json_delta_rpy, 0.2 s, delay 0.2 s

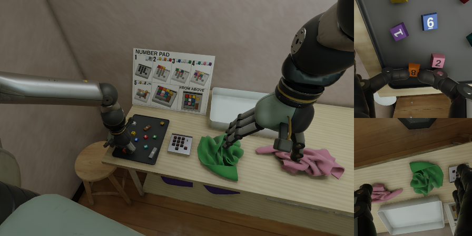R 396 -75 1130, 0 0 -100, 0 100 0, 126, tips 0 -75 145, 23 74 147, 0 74 147, -23 74 147. L 417 388 812, 0 6 -100, -9 -99 -6, 10, tips 0 15 128, 23 -90 139, 0 -12 130, -23 -90 139. Base. Camera 129 30 1456, 63 24 -74, 35 -93 0

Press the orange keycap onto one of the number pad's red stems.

{"left": {"position": {"x": 1.3, "y": -3.4, "z": 8.8}, "rotation": {"roll": -0.1, "pitch": 0.1, "yaw": 2.9}, "grip": 0.00, "index": {"index_x": 0.0, "index_y": -1.0, "index_z": -0.9}, "ring": {"ring_x": 0.0, "ring_y": 6.8, "ring_z": 3.3}}}
